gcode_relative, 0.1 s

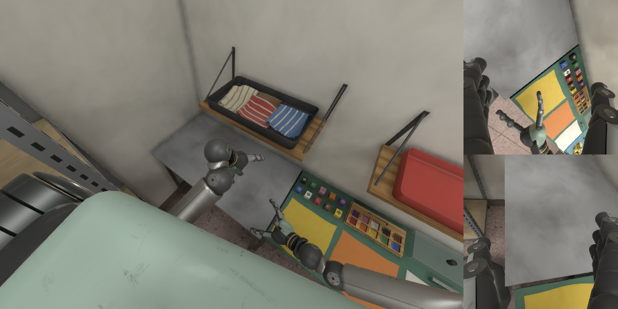R 367 -25 141, 43 73 -53, 90 -35 26, 126, tips 0 -76 145, 23 74 147, 0 74 146, -23 74 147. L 462 113 333, 42 -25 -87, 59 -66 48, 126, tips 0 76 145, 23 -74 147, 0 -74 147, -23 -74 147. Base. Head 23 54. Camera 120 27 913, 53 23 -81, 39 -92 0

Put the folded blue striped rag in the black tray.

M2
